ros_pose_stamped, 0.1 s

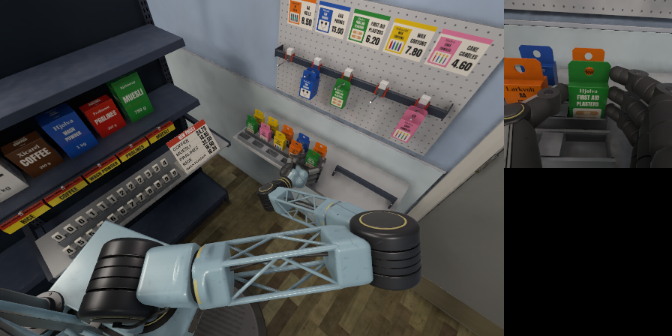R 740 -270 48, 92 -38 -14, -38 -92 0, 52, tips 0 -38 175, 30 36 177, 0 37 178, -30 37 178. Base. Camera 43 -285 835, 57 24 -78, 35 -94 -4
pose: {position: {x: 0.7400, y: -0.2700, z: 0.0484}, orientation: {x: 0.740, y: -0.147, z: 0.644, w: 0.127}}
gripper: {position: 0.0517}
thumb: {thumb_x: 0.0000, thumb_y: -0.0378, thumb_z: 0.1752}
index: {index_x: 0.0303, index_y: 0.0364, index_z: 0.1773}
middle: {middle_x: 0.0000, middle_y: 0.0372, middle_z: 0.1780}
ring: {ring_x: -0.0303, ring_y: 0.0372, ring_z: 0.1779}
base: {forward: 0.0000, left: 0.0000, turn_left: 0.000}

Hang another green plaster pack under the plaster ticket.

pose: {position: {x: 0.7399, y: -0.2701, z: 0.0529}, orientation: {x: 0.740, y: -0.147, z: 0.644, w: 0.127}}
gripper: {position: 0.0371}
thumb: {thumb_x: 0.0000, thumb_y: -0.0313, thumb_z: 0.1739}
index: {index_x: 0.0303, index_y: 0.0328, index_z: 0.1773}
middle: {middle_x: 0.0000, middle_y: 0.0330, middle_z: 0.1773}
ring: {ring_x: -0.0303, ring_y: 0.0324, ring_z: 0.1776}
